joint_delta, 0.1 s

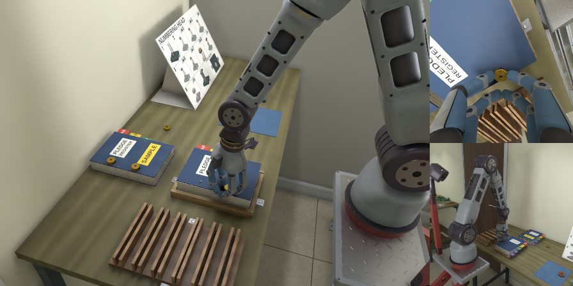R joints -4 22 135 10 20 -152, 654 39 81, 5 6 -100, -84 55 -1, 19, tips 18 -18 147, 18 17 146, -18 7 143, -18 -7 143. Torso joints 447. Base. Camera 548 630 747, 18 -74 -65, -96 -27 5

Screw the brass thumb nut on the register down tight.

R499499501462487772485t500517493i500477491m500489494r500511494 B500500500
